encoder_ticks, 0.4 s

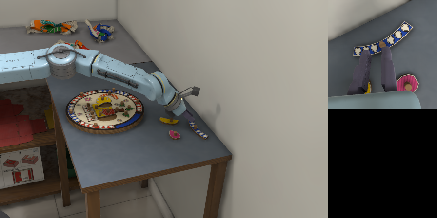R joints -1 83 -66 43 83 46 128, 873 -233 58, 69 -17 -70, -24 -97 0, 18. Torso joints 496. Base. Camera 292 -1278 831, 35 77 -53, 92 -38 6
2038,2997,1293,2532,2994,2576,3507,18,496,0,0,2048

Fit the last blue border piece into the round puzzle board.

2074,3039,1271,2434,2988,2523,3611,18,496,0,0,2048
